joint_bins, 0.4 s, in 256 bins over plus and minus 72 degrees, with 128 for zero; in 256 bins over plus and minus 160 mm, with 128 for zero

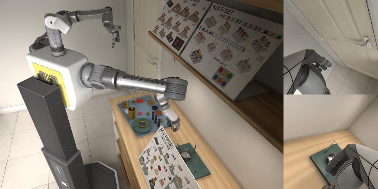R joints 36 89 -73 108 -124 84 -31, 355 -569 135, 0 0 -100, -32 -95 0, 31, tips 15 26 134, 26 73 136, 7 73 136, -11 43 71. L joints 97 47 -71 92 -112 93 -97, 661 82 488, 0 0 -100, -94 -35 0, 104, tips 9 10 133, 25 -112 135, 6 -113 135, -11 -113 131. Torso joints 925. Base. Camera -555 -843 1083, 70 40 -59, 49 -87 1

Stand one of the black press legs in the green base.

136 110 128 132 118 141 125 67 128 129 128 127 128 128 128 128 127 128 128 129 128 128 128 128 128 128 128 255 128 128 128 128 128 128 128 128 128 128 128 128 128 128 128 128
